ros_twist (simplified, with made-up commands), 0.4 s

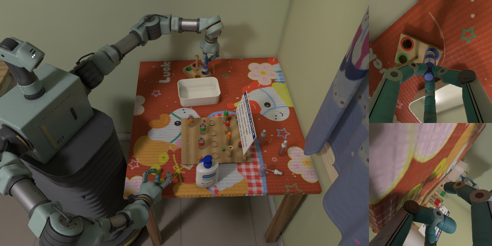R 429 96 23, -17 90 -41, -9 40 91, 48, tips 0 28 102, 29 16 147, -30 17 147. L 320 742 130, -18 16 -97, 88 47 -8, 12, tips 0 11 145, 15 -6 146, -12 -8 145. Base. Camera 836 -369 1102, -33 54 -77, 87 48 -3

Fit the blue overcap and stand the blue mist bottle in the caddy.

right_twist: {linear: {x: 0.000, y: 0.000, z: 0.000}, angular: {x: 0.00, y: 0.00, z: 0.00}}
right_gripper: {position: 0.048}
right_thumb: {thumb_x: 0.000, thumb_y: 0.000, thumb_z: 0.000}
right_index: {index_x: 0.000, index_y: 0.000, index_z: 0.000}
right_middle: {middle_x: 0.000, middle_y: 0.000, middle_z: 0.000}
left_twist: {linear: {x: 0.016, y: -0.016, z: -0.032}, angular: {x: 0.08, y: 0.07, z: 0.00}}
left_gripper: {position: 0.011}
left_thumb: {thumb_x: 0.000, thumb_y: 0.000, thumb_z: 0.000}
left_index: {index_x: 0.000, index_y: 0.000, index_z: 0.000}
left_middle: {middle_x: 0.000, middle_y: 0.000, middle_z: 0.000}
cmd_vel: {linear: {x: 0.000, y: 0.000}, angular: {z: 0.000}}
